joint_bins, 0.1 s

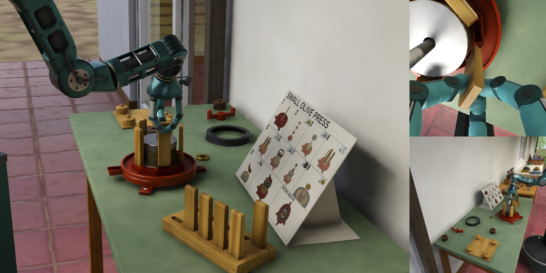R joints 29 16 89 38 -93 110, 469 -138 174, -1 -1 -100, -67 -74 1, 5, tips 0 -18 152, 6 3 150, -6 3 150. Torso joints 834. Base. Camera -814 -987 723, 82 46 -35, 50 -87 3

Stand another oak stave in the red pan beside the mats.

128 128 126 128 130 126 38 128 128 127 128 128 128 128 128 128 128 128 128 128
